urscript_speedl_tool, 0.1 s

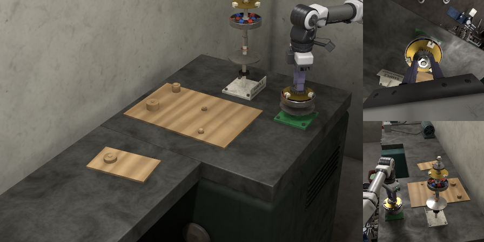R 342 870 1617, 0 100 0, 7 0 -100, 32. Base. Camera 1856, -2 52 85, 100 3 0

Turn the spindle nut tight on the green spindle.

speedl(in_tool([0.000, 0.000, 0.000, 0.00, 0.00, 0.00]), a=5)
rq_move(187)
set_base([0.000, 0.000, 0.00])
